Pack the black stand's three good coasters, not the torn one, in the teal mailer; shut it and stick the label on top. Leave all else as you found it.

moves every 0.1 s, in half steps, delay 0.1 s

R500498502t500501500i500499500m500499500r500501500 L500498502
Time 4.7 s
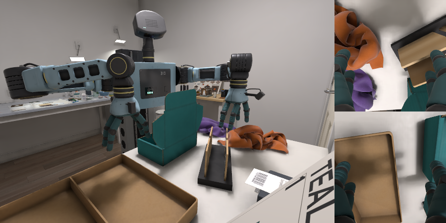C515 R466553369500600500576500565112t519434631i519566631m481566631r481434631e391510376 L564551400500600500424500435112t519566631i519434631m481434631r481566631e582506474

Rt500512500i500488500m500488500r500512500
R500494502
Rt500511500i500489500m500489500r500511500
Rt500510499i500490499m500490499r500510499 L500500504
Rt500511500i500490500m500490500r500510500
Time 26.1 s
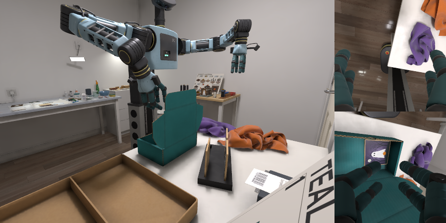C515 R490530409535586537540451577026t519479631i519521631m481521631r481479631e410454423 L597503479500600500448500415112t519566631i519434631m481434631r481566631e591459554

R561368465463434492500
R582394459463432492500
R600418457465430494500
R614444455465430494500
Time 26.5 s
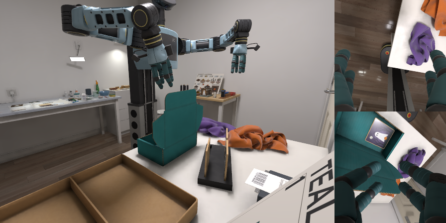C515 R499510403526592530507468594026t519479631i519521631m481521631r481479631e413456419 L597503478500600500448500415112t519566631i519434631m481434631r481566631e591459554

R624468458465428496500
R630492460468428498500
R635514461468428498500
R633540465470428499500
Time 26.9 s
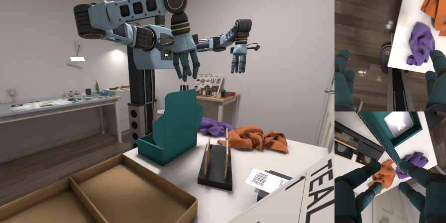C515 R519506395517596521468485593026t519479631i519521631m481521631r481479631e433461405 L597503478500600500448500415112t519566631i519434631m481434631r481566631e591459554

R629560470470428501500
R622584475472426503500e645530482
R611602482472426505500e634534495
R595620490475424507500e619538507
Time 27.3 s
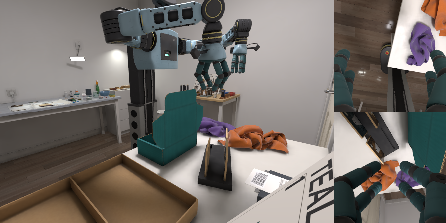C515 R539516389509599513433497574026t519479631i519521631m481521631r481479631e456467399 L597504478500600500448500415112t519566631i519434631m481434631r481566631e591459554

R576632500475426509500e606544514
R555626506479436508500
R535604508485450506500
R519566508490468503500
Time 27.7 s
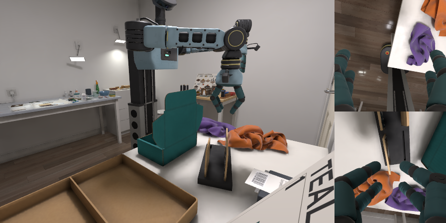C515 R551536388501600503410499543026t519479631i519521631m481521631r481479631e474473400 L597504478500600500448500415112t519566631i519434631m481434631r481566631e591459554

R509534507
hold
R500504504
hold
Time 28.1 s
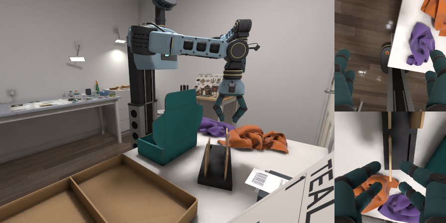C515 R553543388500600501406500534026t519479631i519521631m481521631r481479631e478476402 L597503478500600500448500415112t519566631i519434631m481434631r481566631e591459554

hold
R498514502498500500500t500502500i500496499m500496499r500504499
R498530502t500505499i500491498m500491498r500509498
R498554500t500502500i500497499m500497499r500504499
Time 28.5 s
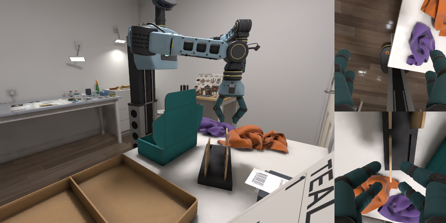C515 R553544388500600500406500534024t519480631i519520631m481520631r481480631e478476402 L597503478500600500448500415112t519566631i519434631m481434631r481566631e591459554

R498570500t500505499i500492498m500492498r500509498
R498576502500498498500t500501500i500499500m500499500r500501500
R498572504t500504499i500494499m500494499r500506499
R498556502t500500501i500501501m500501501r500499501
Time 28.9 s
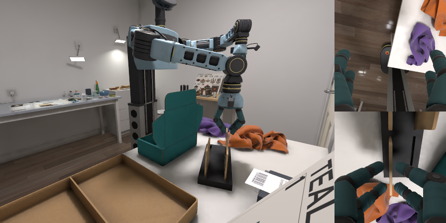C515 R553555388500600500406500534014t519484630i519514629m481514629r481487629e480480403 L597503478500600500448500415112t519566631i519434631m481434631r481566631e591459554

R498538502t500499501i500503502m500504502r500496502
R496520502m500505502
R498508502r500496501
hold
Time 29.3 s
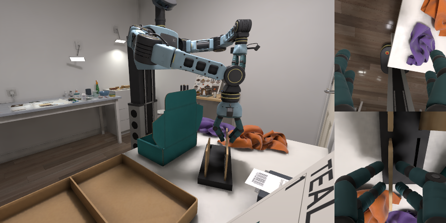C515 R553562388500600500406500533016t519484631i519516631m481516631r481485631e481483404 L597503478500600500448500415112t519566631i519434631m481434631r481566631e591459554

Rt500505500i500495500m500495500r500505500
Rm500495500r500505500
Ri500495500r500505500
Rt500505500i500495500m500495500r500505500
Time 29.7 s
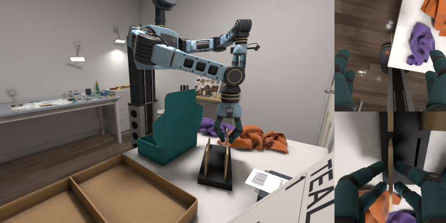C515 R553562388500600500406500533009t519487631i519512631m481513631r481487631e481483404 L597503478500600500448500415112t519566631i519434631m481434631r481566631e591459554

Rt500505500i500495500m500495500r500505500
Ri500495500m500495500r500505500
Rt500501500i500499500m500495500r500503500
Rt500503499i500494498m500495498r500505498
Rt500508496i500487494m500488494r500512494
Rt500513494i500480490m500482490r500519490
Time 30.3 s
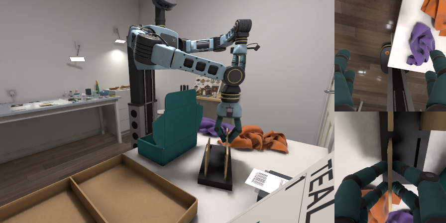C515 R553562388500600500406500533002t519491631i519509632m481509632r481491632e481483404 L597503478500600500448500415112t519566631i519434631m481434631r481566631e591459554

Rt500513493i500481489m500482490r500519489
Rt500512494r500519490
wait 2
R498490502
R498480502
R498460502
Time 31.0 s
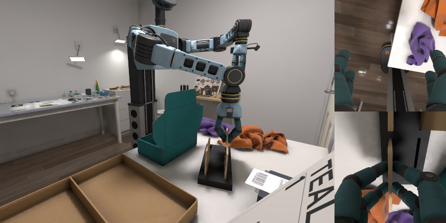C515 R553562388500600500406500533000t519493630i519508631m481508631r481492631e481483404 L597503478500600500448500415112t519566631i519434631m481434631r481566631e591459554

R498438502
R498404502
R498378502
R496358502500504500500
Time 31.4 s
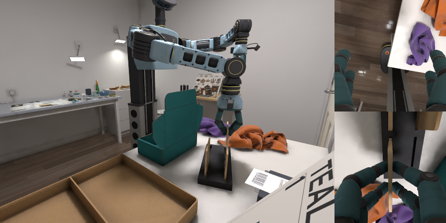C515 R553553388501600500406501533000t519493630i519508631m481508631r481492631e479480403 L597503478500600500448500415112t519566631i519434631m481434631r481566631e591459554

R492348501502510500500
R480344500506524497500
R465344496511540495500
R449348498515552492500
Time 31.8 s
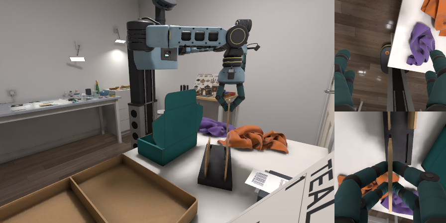C515 R552530388502600500408502538000t519493630i519508631m481508631r481492631e475472400 L597503478500600500448500415112t519566631i519434631m481434631r481566631e591459554

R434352503519560492500
R419364511521566494500
R405378518523568493500
R394398526526570495500
